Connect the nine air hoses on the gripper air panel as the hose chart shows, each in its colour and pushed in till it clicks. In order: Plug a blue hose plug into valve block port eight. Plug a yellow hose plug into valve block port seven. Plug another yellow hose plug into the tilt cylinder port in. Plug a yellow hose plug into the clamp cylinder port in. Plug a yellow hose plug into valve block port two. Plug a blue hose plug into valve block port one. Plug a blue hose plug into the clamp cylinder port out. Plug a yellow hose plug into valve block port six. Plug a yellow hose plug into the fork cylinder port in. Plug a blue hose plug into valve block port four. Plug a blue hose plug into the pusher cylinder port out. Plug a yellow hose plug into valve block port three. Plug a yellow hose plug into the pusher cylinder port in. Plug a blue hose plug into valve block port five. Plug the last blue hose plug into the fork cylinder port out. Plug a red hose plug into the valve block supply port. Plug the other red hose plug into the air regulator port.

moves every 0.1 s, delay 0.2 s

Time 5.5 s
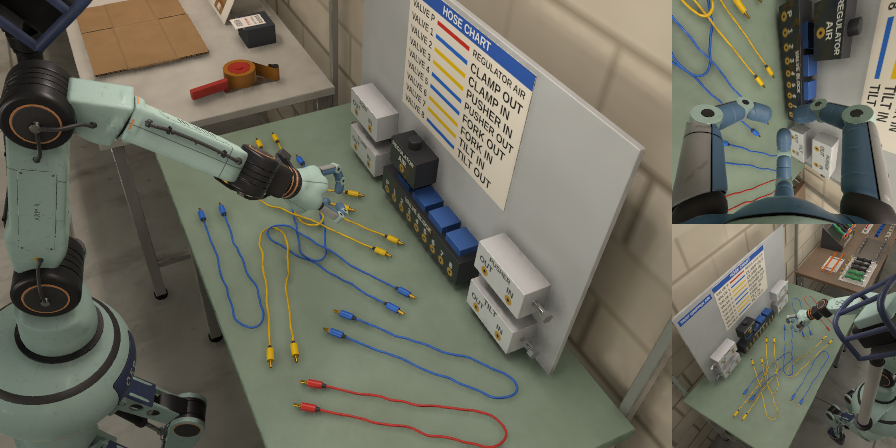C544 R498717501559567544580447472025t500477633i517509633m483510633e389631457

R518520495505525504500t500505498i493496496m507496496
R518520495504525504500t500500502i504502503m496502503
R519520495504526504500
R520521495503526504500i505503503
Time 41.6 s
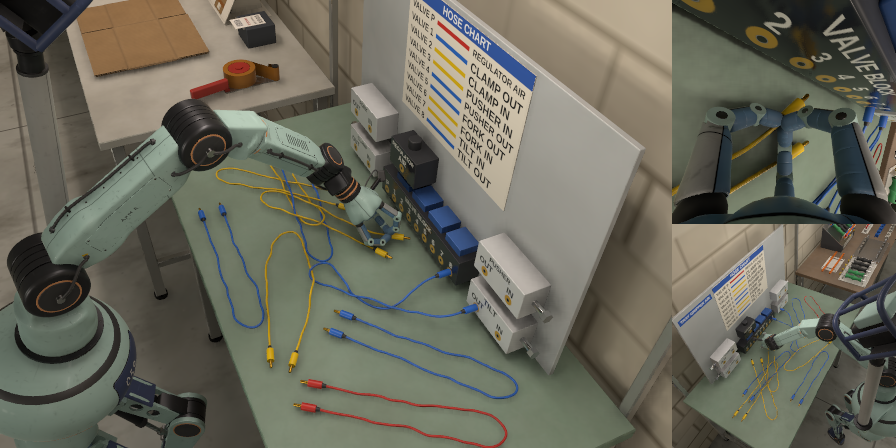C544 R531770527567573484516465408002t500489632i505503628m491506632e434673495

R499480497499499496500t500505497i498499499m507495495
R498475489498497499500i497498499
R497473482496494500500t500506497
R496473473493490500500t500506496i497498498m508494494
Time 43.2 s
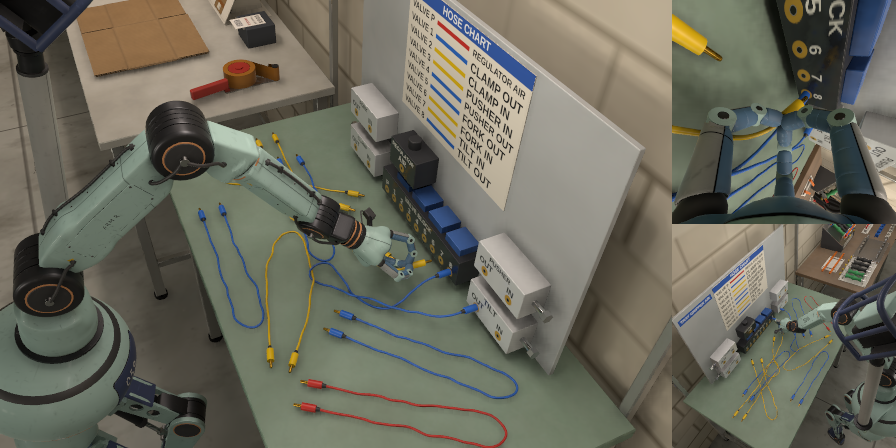C544 R538760493580560501552433447001t500490633i504503630m491506633e432659472

R505504502m508494494
hold
R501500500500499500500
hold
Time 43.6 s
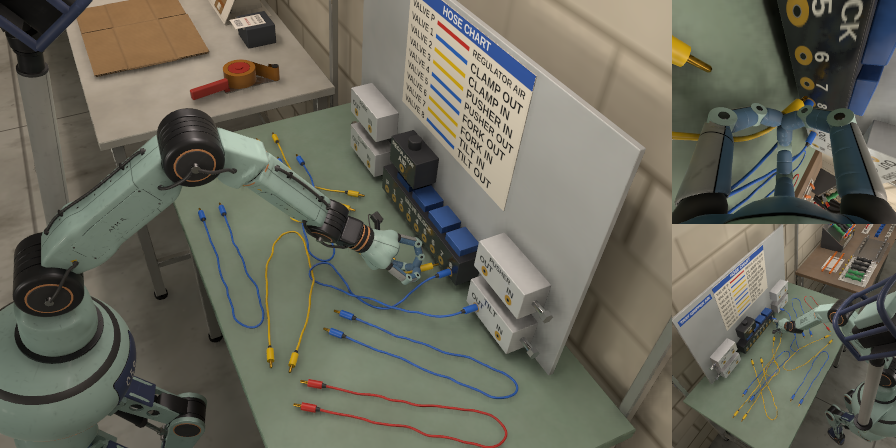C544 R543763495580560501552432447001t500490633i504503630m491506633e436663473

hold
R500500501
R500499502499497501500t500506496i497498498
R500499504499494503500m508495494
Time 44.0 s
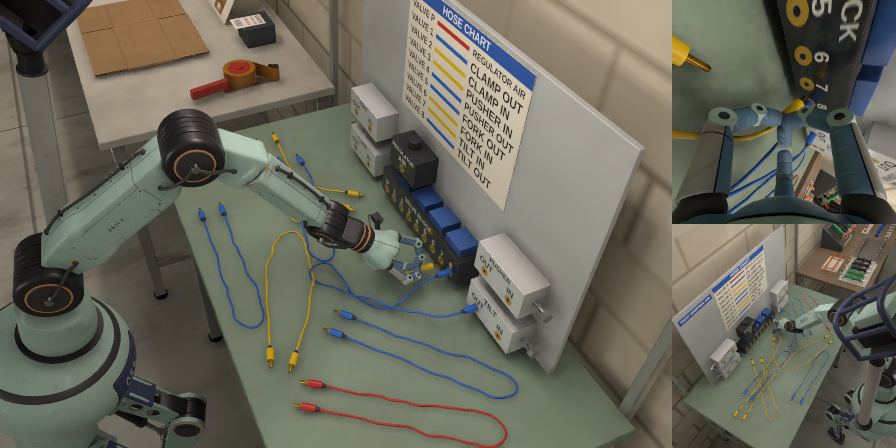C544 R543764495580560502552432448001t500490634i504503630m491506634e436664473

R501498505499493504500
R501498505499492504500m507495495
R501498505498492503500
R502499503499495502500
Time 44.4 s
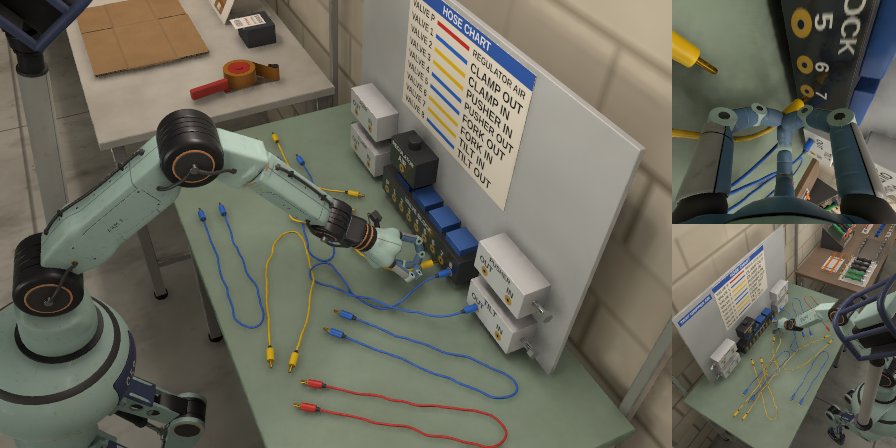C544 R543763497577564507559434454001t500490634i505503630m491506634e436663472

R503501500
R504502498
R505502498
R505502498
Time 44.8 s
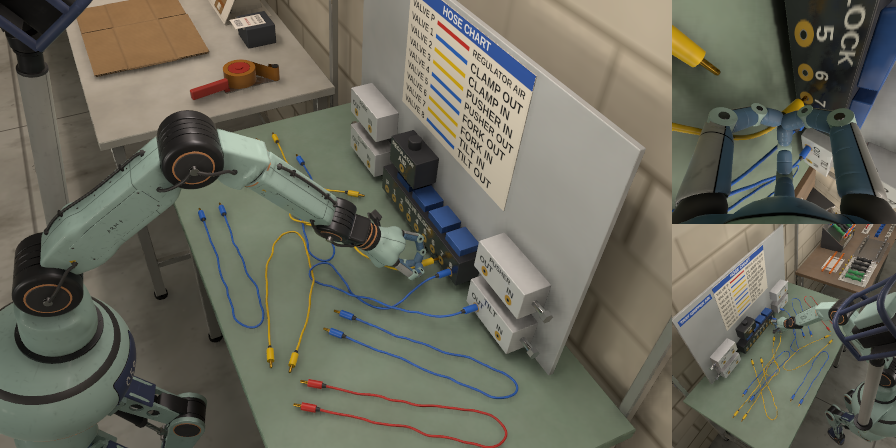C544 R544763497575566511563435458001t500490634i505503630m491506634e436663471

R504502498
R503501499
R503500501
R503499502
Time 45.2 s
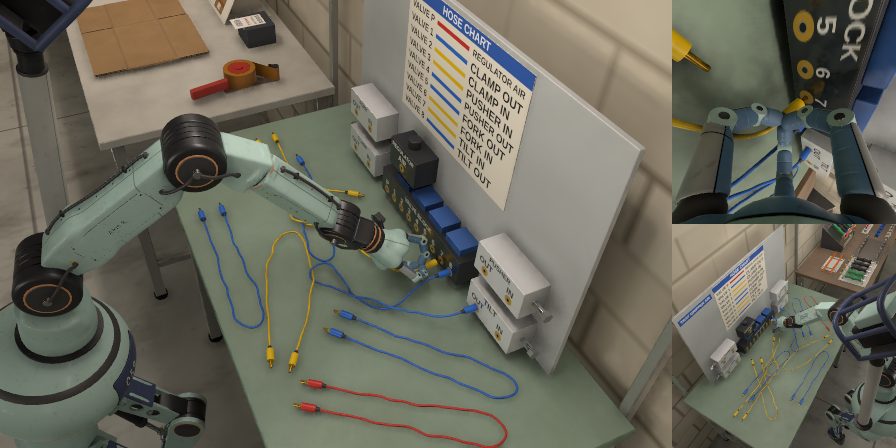C544 R546764497575566511563435458001t500490634i504503630m491506634e437665471

R503499503m508494494
R503499502t500507495i496498497m509494493
hold
hold
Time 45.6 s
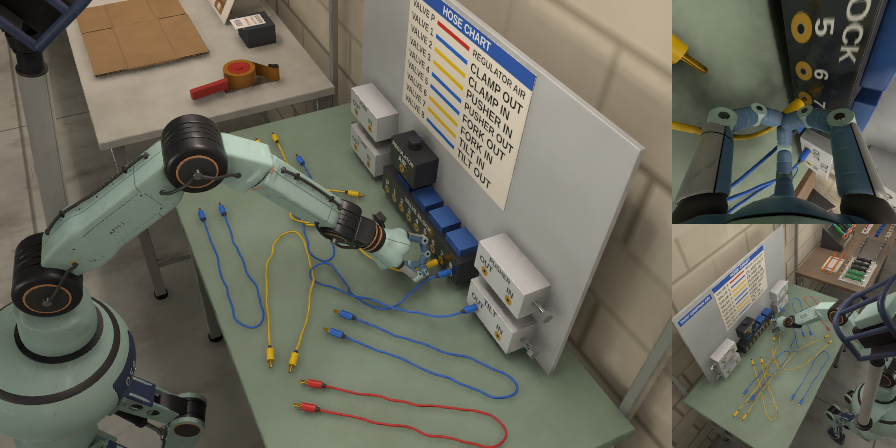C544 R546764497575566511564435458001t500490634i504503630m491506634e437665471

R505499503500499499500t500508494i494497496m511493492
R508498504t500510494i493496495m512492491
R508499504501500499500t500510493m512492490
R508498504
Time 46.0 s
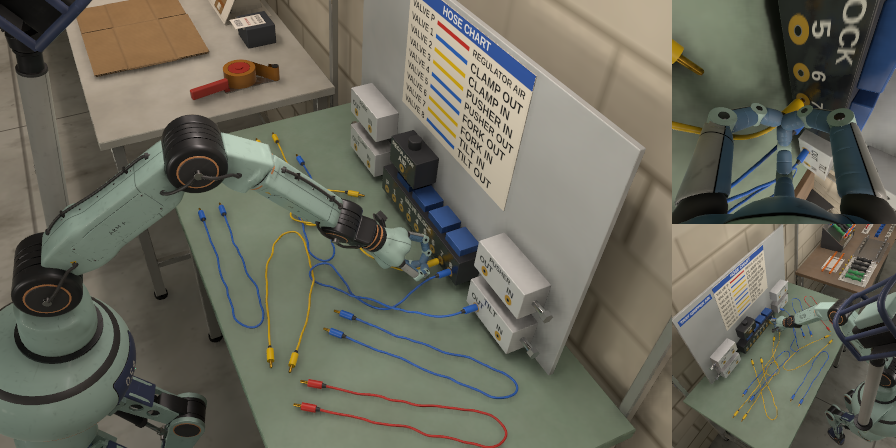C544 R547764497575565511563435459001t500490633i504503630m491506633e438665471

R510499505
R511500505
R511501504
R509500504
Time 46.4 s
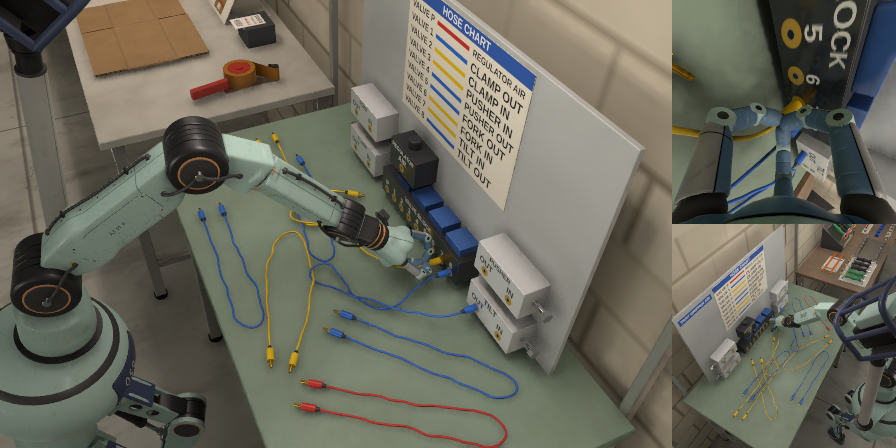C544 R549763498575565512563435458001t500489633i504502629m490505633e438666472

hold
R508500504
R508500504
hold
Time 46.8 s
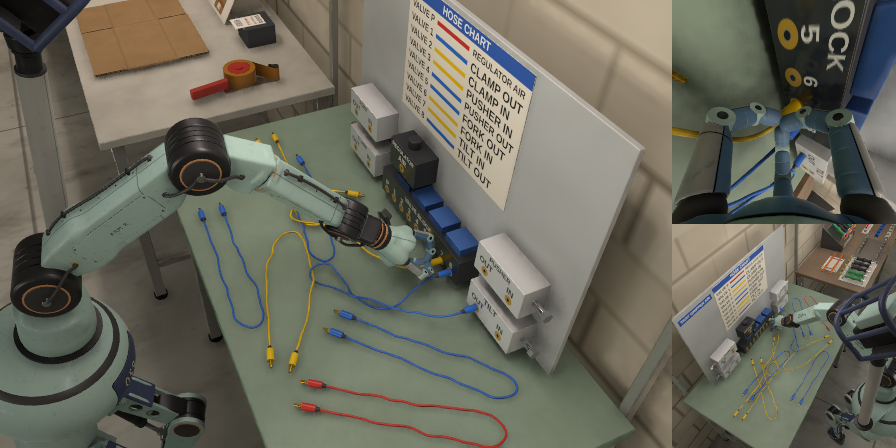C544 R550763499575565512563435458002t500489634i503502629m489504633e439667472

hold
R504500503t500510493i496498497m513495492
R500500501t500504496i502501500m507499496
R499501501t500497498i509505503m499503499
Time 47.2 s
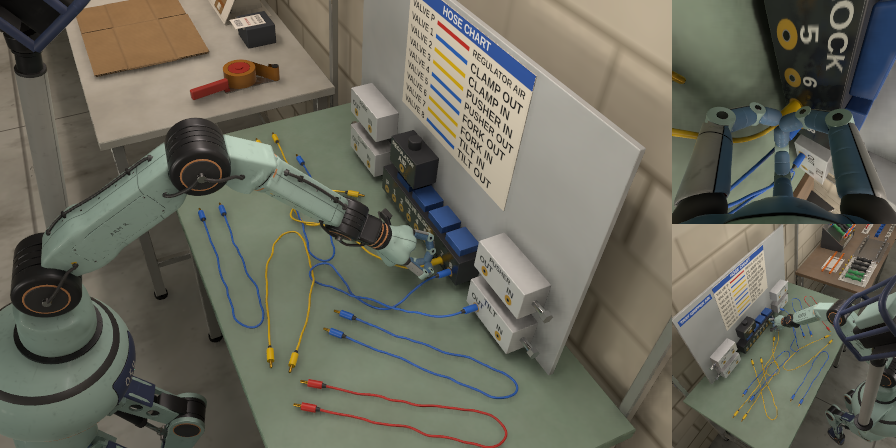C544 R550763499575565512563435458002t500489634i503502629m489503633e439667472

R499500501t500494499i512506504m496505500
R498498500t500493500
R495495498t500496501i506504502m496504501
R492490496t500499500m498501500
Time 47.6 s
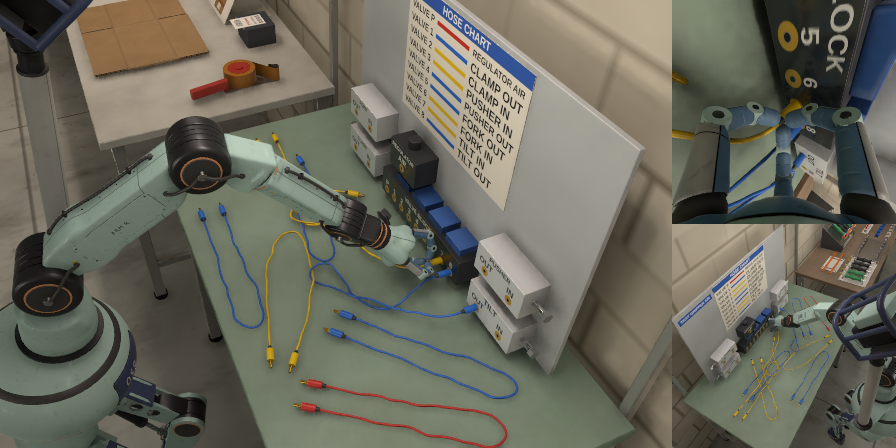C544 R549763499575565512563435458012t500485632i511506632m487507632e439666472

R490483496t500498500i502502500m498501500
R486477496i502501500
R484472496500501500500
R482472498501505500500
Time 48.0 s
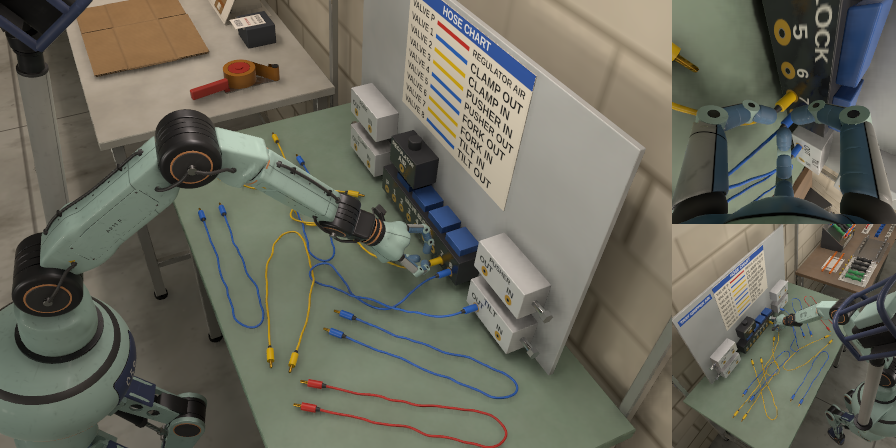C544 R546757497576564512563434458020t500482633i515509633m484509633e435662471

R481475502503509501500
R480480506505514502500
R480483509506518503500
R481488513507522503500
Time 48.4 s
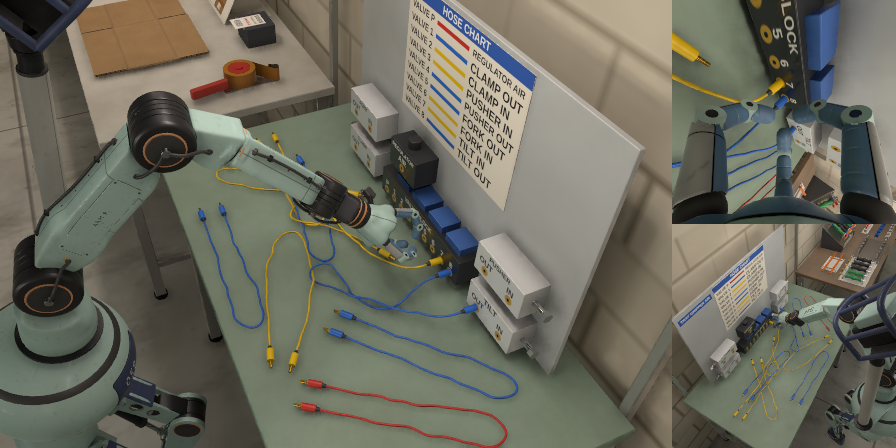C544 R538745497576564507559436450022t500481633i516509633m484509633e427653470

R483494515508524503500
R486498517508526503500
R488501518508526503500
R489505518508526503500
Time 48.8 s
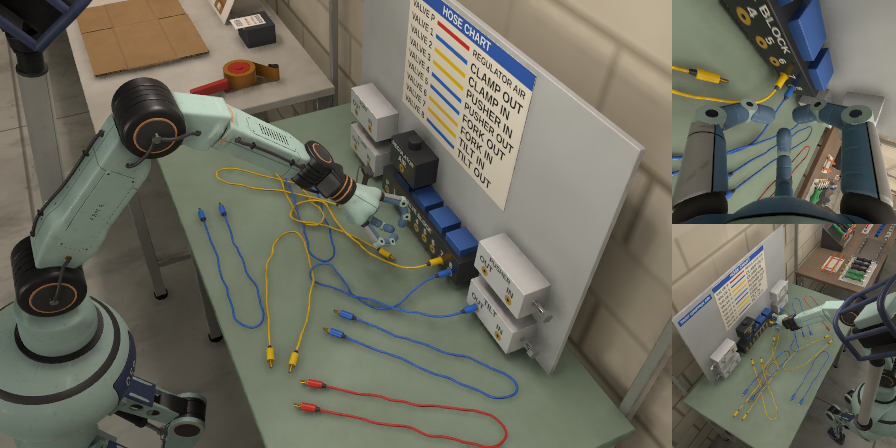C544 R530741502573568490541446426022t500481633i516509633m484510633e421649474

R490509517508526503500
R492513518508526502500
R494516517508525502500
R495522516508524502500
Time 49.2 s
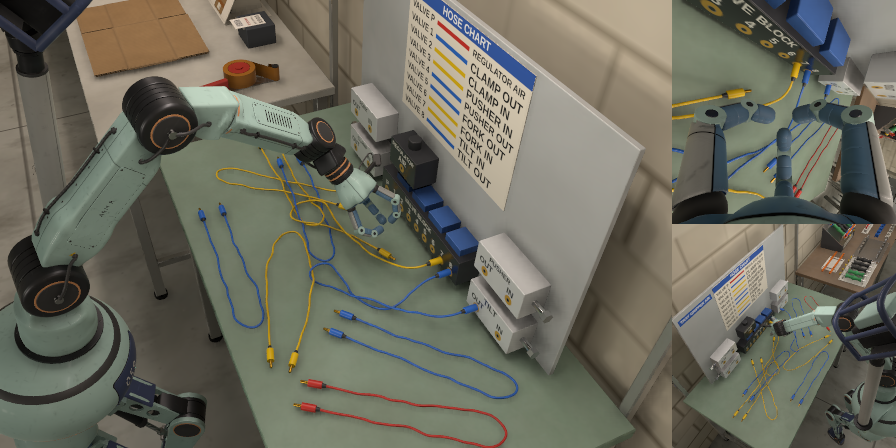C544 R525744509562573472511457410022t500481633i516509633m484510633e423654483

R496528515508523502500
R499532512506518502500
R502532508504512501500
R503527503502506501500
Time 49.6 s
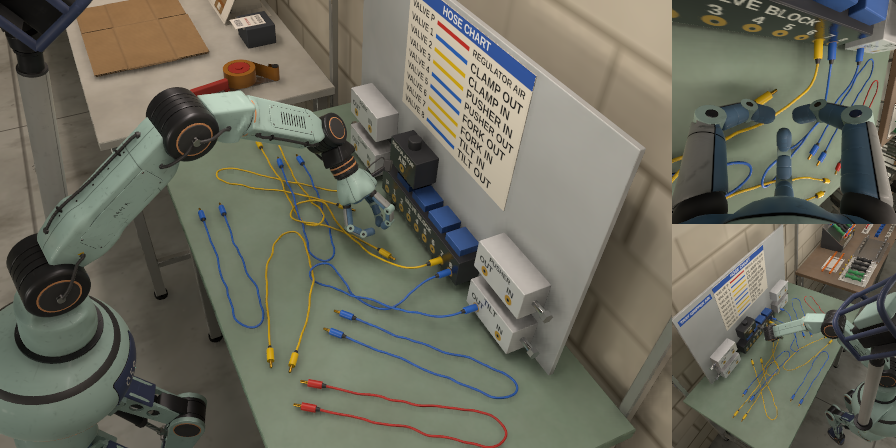C544 R522753515549579463482467407022t500481633i516509633m484509633e429665492

R503521499
R503513498
R502508499
hold
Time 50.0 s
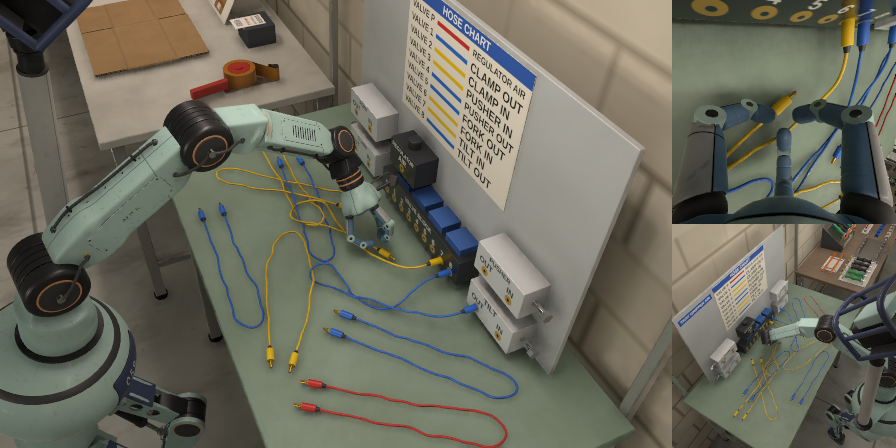C544 R523766517543581460472470409022t500481633i516509633m484509633e434674496

R500501499
hold
R500500500
hold
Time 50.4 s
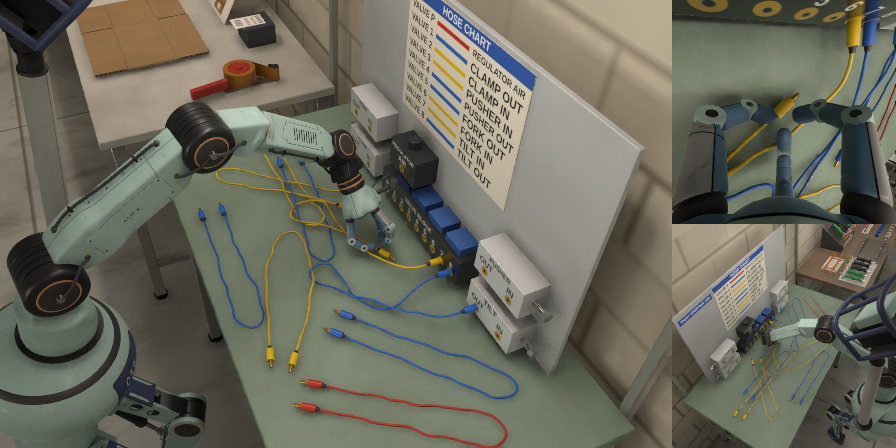C544 R524767517543581461472470409022t500481633i516509633m484510633e435675496

R500502500500500499500
R501504500
R502505500
R502505499
R501506499
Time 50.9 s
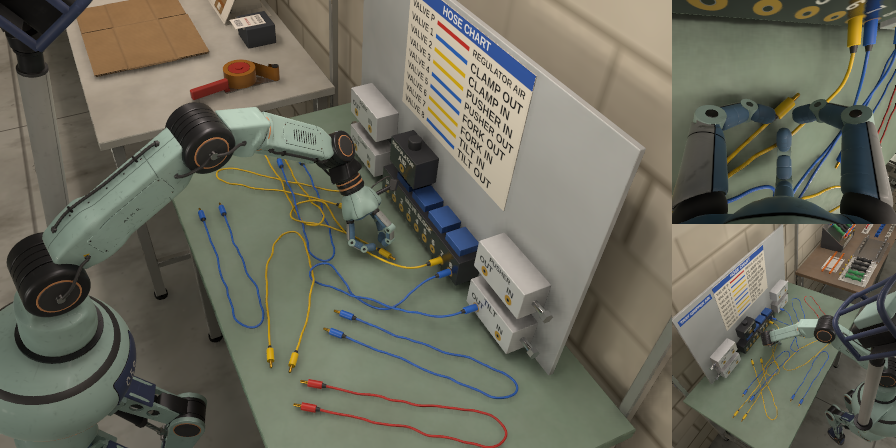C544 R524768517544581461472471409022t500481633i516509633m484510633e435676496

R501506499
R501506500
R500506500
R500506500
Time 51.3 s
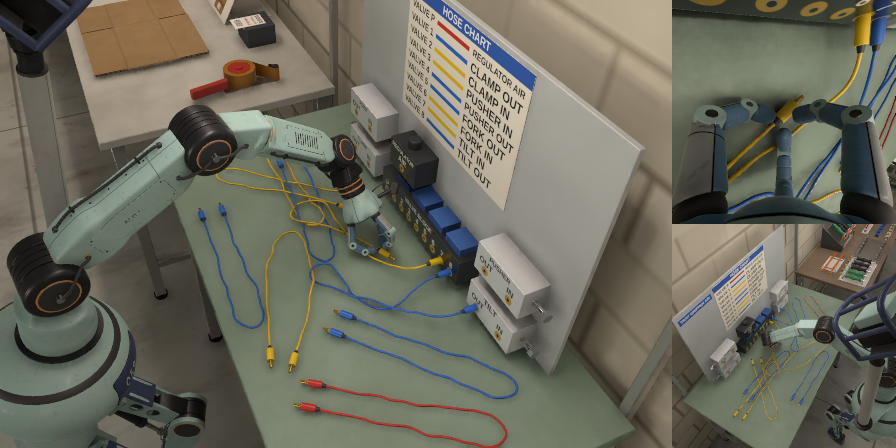C544 R525770516544581461472471409022t500481633i516509633m484509633e436677496

R500506500
R500499500
Rm498499501
hold
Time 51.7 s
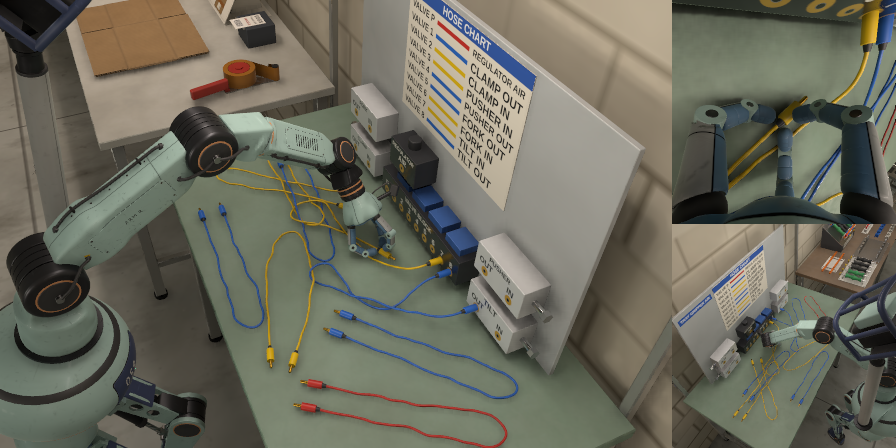C544 R525772517544581461472471409021t500481632i516509633m485510632e436678497

Rm498499501
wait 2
R500502500t500505500i495497500m503497500
Rm504497500
R500502500t500505500
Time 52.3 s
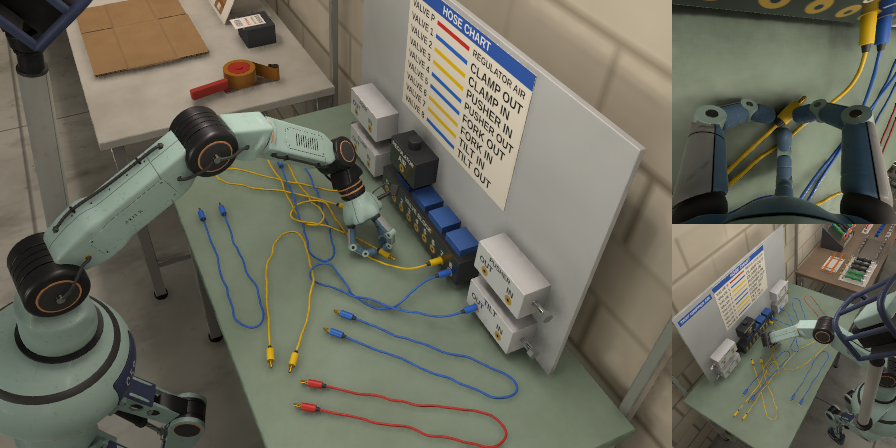C544 R525771517544581461472471409022t500481633i516509633m484510632e436678497

R501502500t500504500i495497499m504497500
Rt500504500i499500500m504497500
Rt500504500m501499501
Rt500505500m499500500
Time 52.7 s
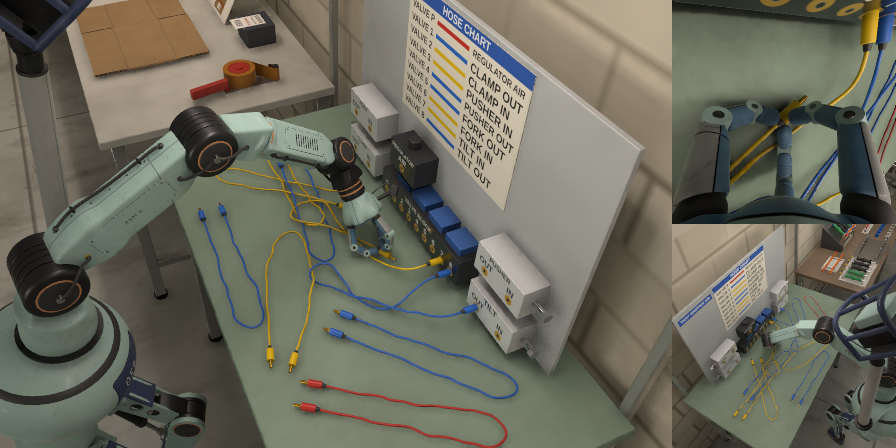C544 R524772517544581461472471409013t500486633i512507633m488508632e436678497

Rt500502499i496497498m503497498
Rt500503497i493496496m505496496
Ri493495496m506495496
hold
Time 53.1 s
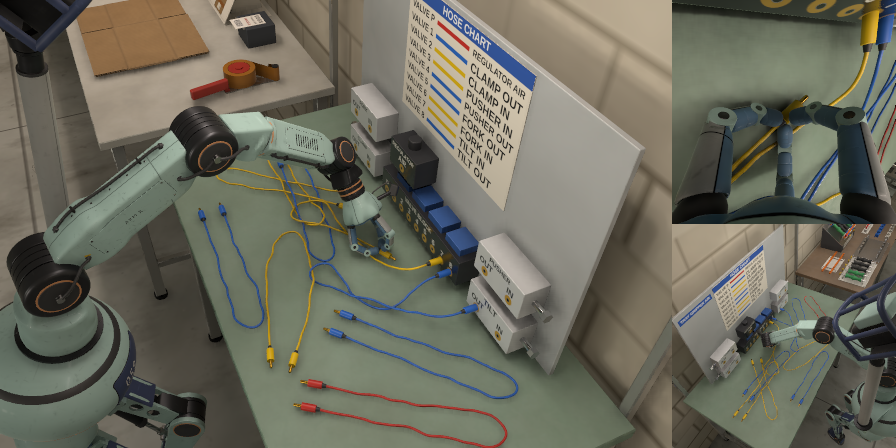C544 R525772517544581461472471409009t500490633i512508633m489508633e436678497

Rt500504497i494496497m507495496
Rt500505497i494496497m508495495
Rt500505496i494497497
Rt500506496i494497497m509494494
R501501500t500507495i494497497m510494493
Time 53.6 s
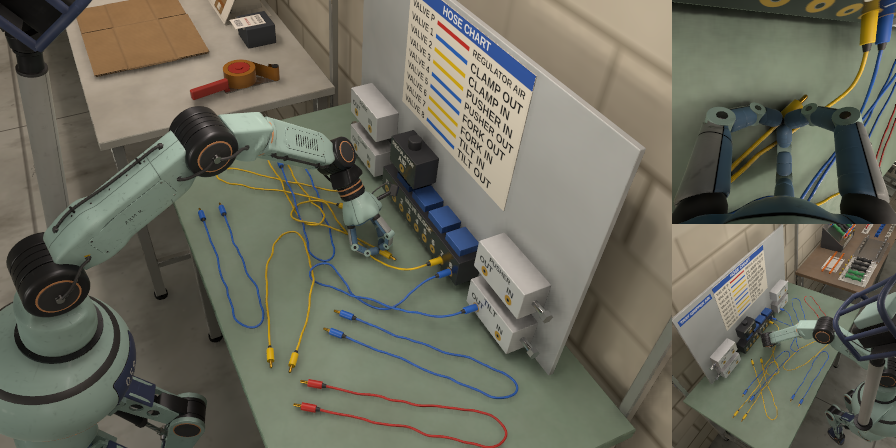C544 R524772517544581461472471409006t500489633i508504630m489507633e436678497

R501500500i495497498m509494493
R500497499498500497500m508494494
R500494500495500494500t500505497i497498499m506495495
R500492501492500491500m507495495
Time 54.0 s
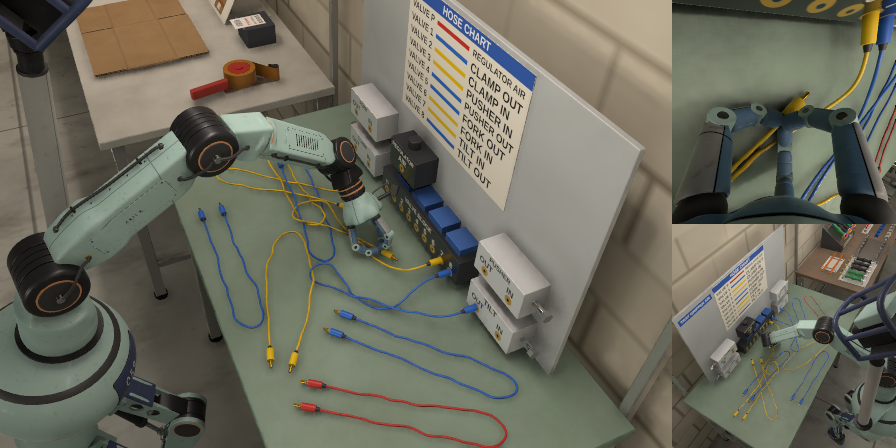C544 R525772516544580460472470409002t500490632i505503629m492506632e436678497

R500490501490500489500
R500485498494500492500
R501480494499499496500
R505478486500497498500
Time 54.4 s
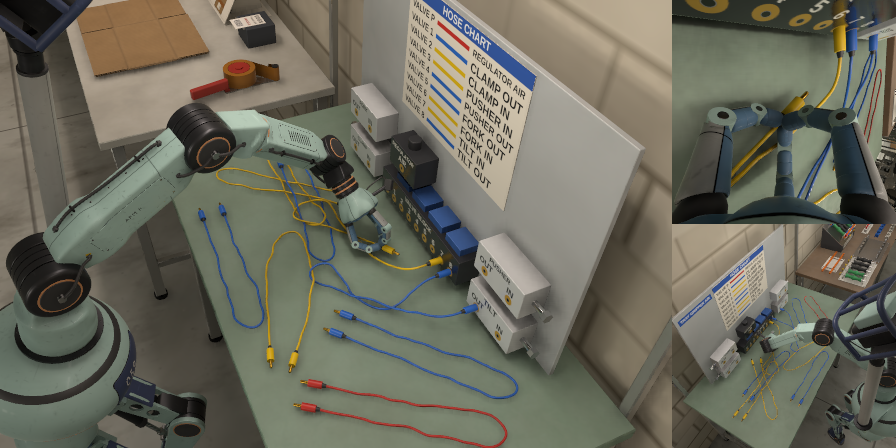C544 R525768516554569452468464412002t500490632i505503629m492506633e434678500

R509478478500494498500
R513481471501490499500
R515483465501487499500
R515486462501485499500
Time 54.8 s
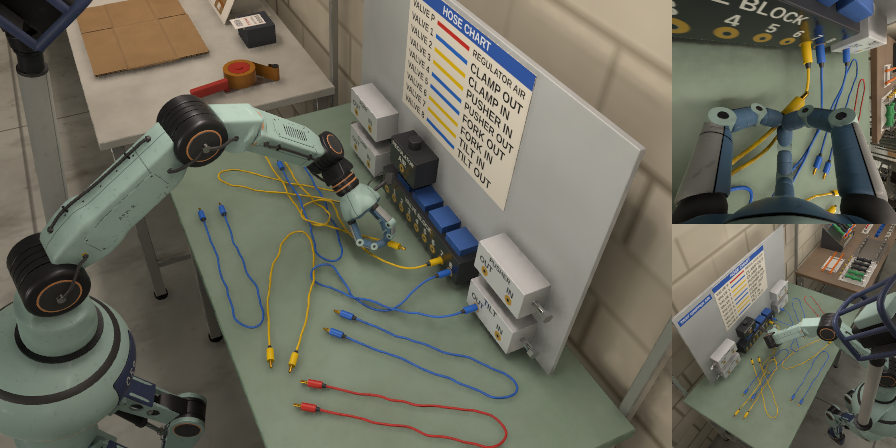C544 R528758509560567456472466410002t500490633i505503629m492506633e432670495

R515490463501485500500
R516492463501485500500t500506496i496498498
R515494463501485500500i497498499
R515495462501484500500i496498498m508495494
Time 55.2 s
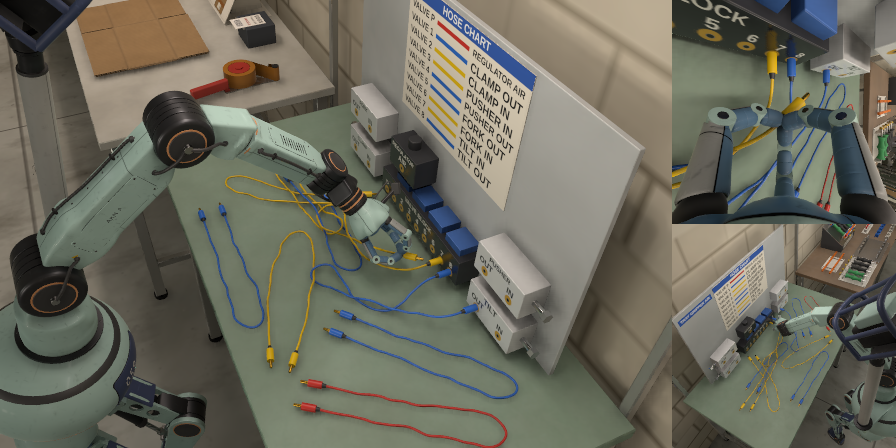C544 R535753494568567471492467406002t500490633i505503629m492506633e430660481

R514497462501484500500t500507495i495497497m509494493
R513499463500485501500t500508495i494497496m510493492
R513499464500485501500t500507495i495497497m509494493
R512500467500486501500t500506496i496498498m508495494
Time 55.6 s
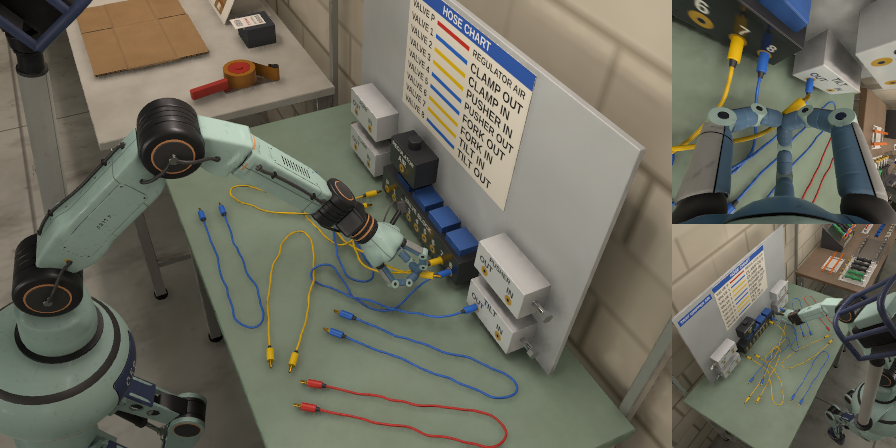C544 R541751478573567488514467407001t500490633i505503629m491506633e430655469

R509502471500489501500
R509503471500489501500
R513504465500485501500
R517507459499483501500
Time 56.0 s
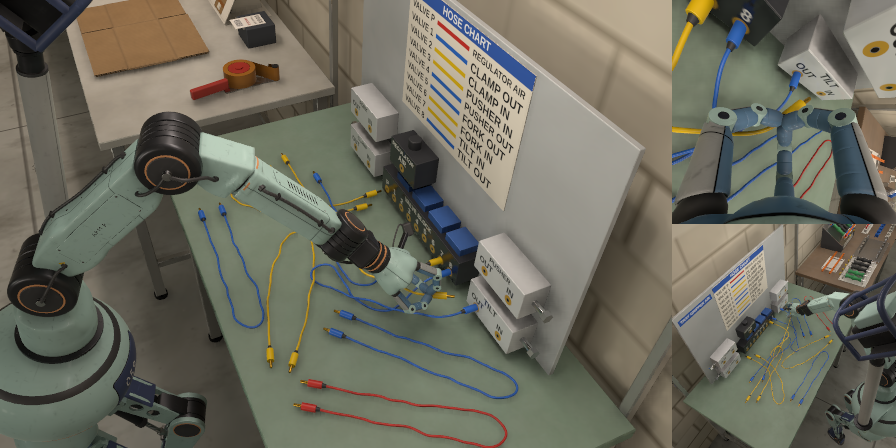C544 R546751465573568502533467411001t500490633i505503630m491506633e431656460

R521511458499483500500m508494494
R523515462499484500500m508495494
R524518472499488500500t500507496
R524518483499493499500t500506496
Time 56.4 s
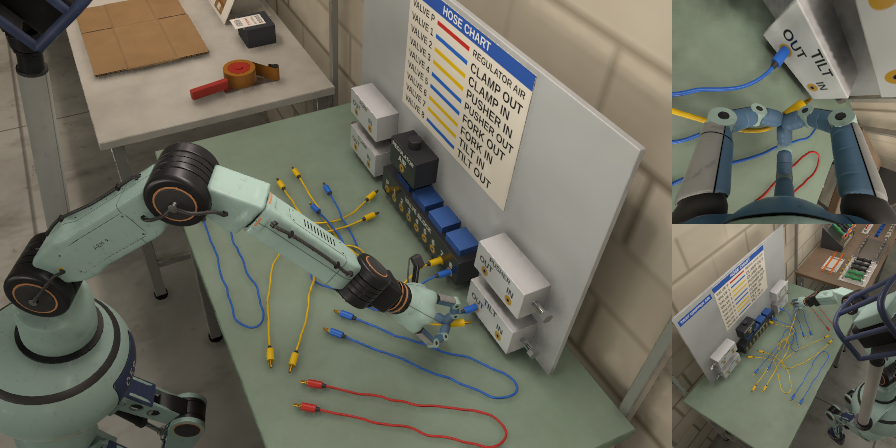C544 R554755448570569518554466423001t500490633i505503630m491506633e437662448

R521516494499497498500
R516512500499499497500t500506496
R511507502
R506504501
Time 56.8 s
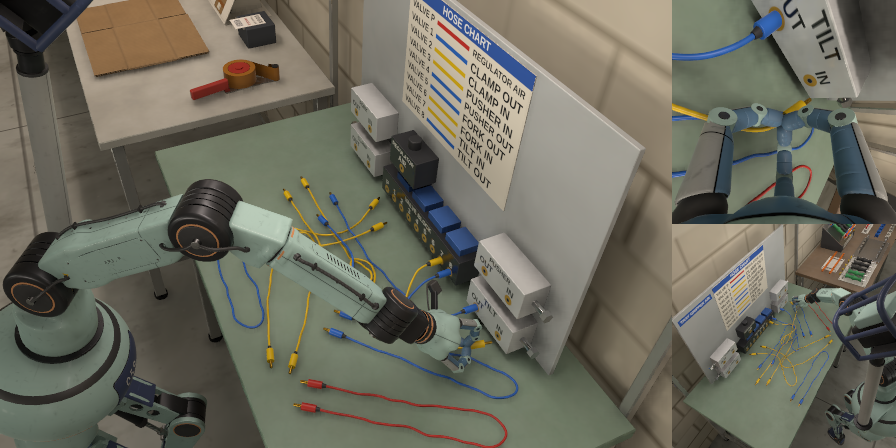C544 R563763442568569524561465429001t500490633i505503630m491506633e445676442

hold
R501501500
R500500500500499499500
hold
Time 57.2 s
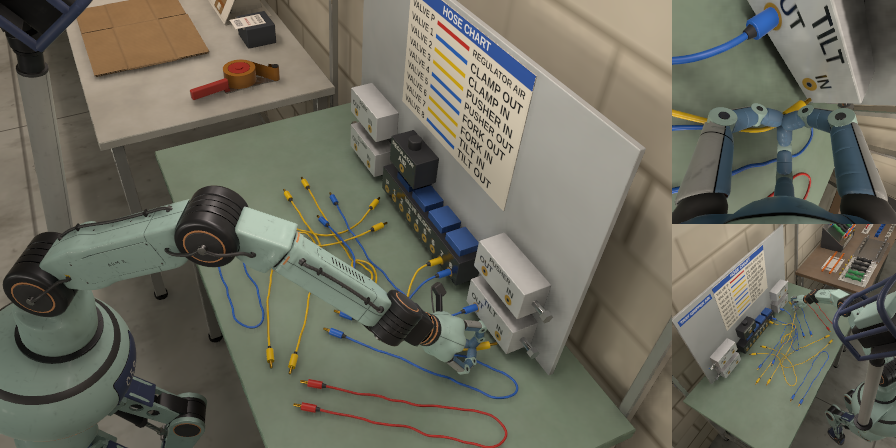C544 R565764443569568523560464429001t500490633i505503630m491506633e447679442

hold
hold
R501500501500499501500i497498498
R501499502500494501500m507495495
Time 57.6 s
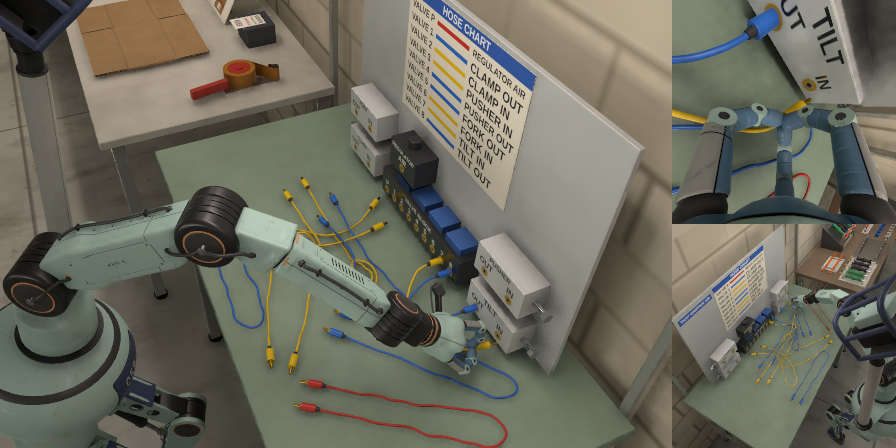C544 R565764443570568524560463429001t500490633i505503630m491506633e447679442

R501498503500489500500i497498499
R502497504500487500500
R502497505501488500500t500505497
R502500503501491500500
